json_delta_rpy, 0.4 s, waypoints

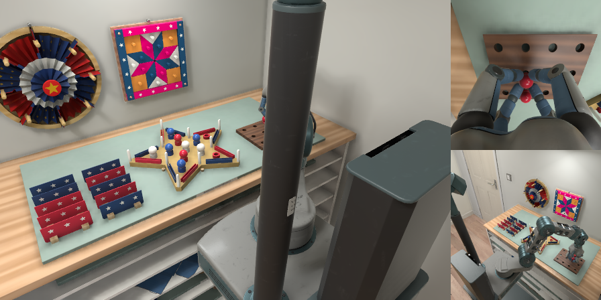R 466 -363 64, 0 0 -100, 73 68 0, 22, tips 0 -19 157, 20 0 157, 0 21 157, -21 0 156. Base. Camera -294 425 630, 68 -49 -55, -59 -81 -1

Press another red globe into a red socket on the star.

{"arm": {"position": {"x": -5.6, "y": 55.4, "z": 52.6}, "rotation": {"roll": -0.1, "pitch": 0.3, "yaw": 7.7}, "grip": 0.04, "thumb": {"thumb_x": 0.0, "thumb_y": 17.1, "thumb_z": -9.1}, "index": {"index_x": -26.0, "index_y": 0.0, "index_z": -15.0}, "middle": {"middle_x": 0.0, "middle_y": -28.0, "middle_z": -16.0}, "ring": {"ring_x": 25.0, "ring_y": 0.0, "ring_z": -14.0}}}
